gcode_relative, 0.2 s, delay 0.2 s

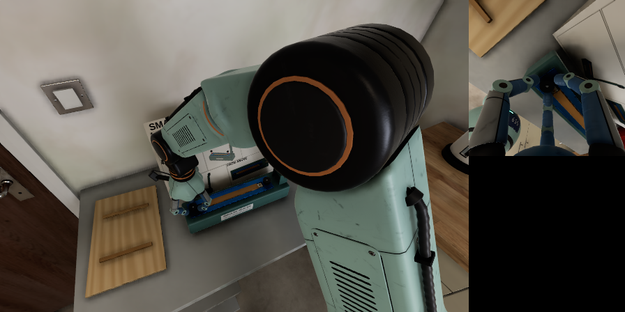R 410 203 87, 0 -1 -100, 50 -87 1, 29, tips 0 -22 146, 20 11 146, -19 13 146. Base. Camera 50 186 635, 67 -21 -71, -30 -96 0

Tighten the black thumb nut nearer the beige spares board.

G91 G1 X-0.3 Y-0.8 Z-1.6 A-0.1 B-0.2 C0.7 S31.5
